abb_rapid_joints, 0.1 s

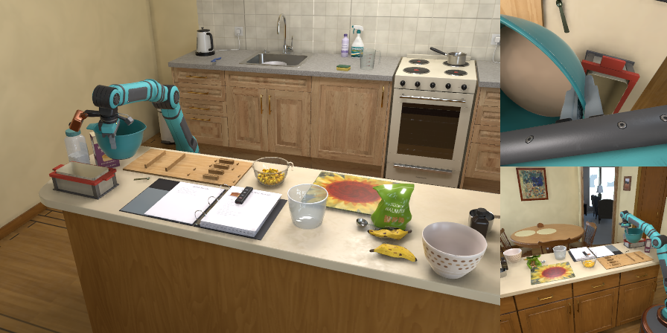R joints -16 23 54 -8 113 73, 800 188 1113, -13 -17 -98, 84 50 -20, 5. Base. Camera 2029 1582 1851, -77 -47 -44, -50 86 -4
MoveAbsJ [-16.4,22.8,54.3,-7.9,112.6,73.0], vmax, fine, tool0;
g_MoveTo 4.7;
Set_base [0.0,0.0,0.0];

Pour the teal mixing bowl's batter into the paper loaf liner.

MoveAbsJ [-15.6,27.4,46.2,-13.7,113.5,59.2], vmax, fine, tool0;
g_MoveTo 0.1;
Set_base [0.1,-0.1,0.0];
